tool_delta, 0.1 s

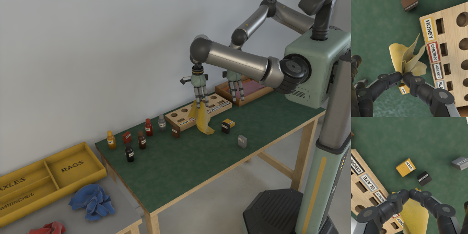R 260 868 1465, 1 100 -5, 20 -5 -98, 0, tips 0 -9 144, 23 91 138, 0 6 146, -23 90 138. L 72 869 1427, 0 100 -4, -24 4 97, 0, tips 0 -1 143, 23 -78 145, 0 -19 146, -23 -78 145. Base. Camera 1083, -3 57 82, 100 6 0

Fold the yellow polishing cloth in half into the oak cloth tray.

R500499501500498499505t500492501i500503497m500507501r500503498 L500500499500500500500t500495498i500500500m500510497r500500500 B500500500
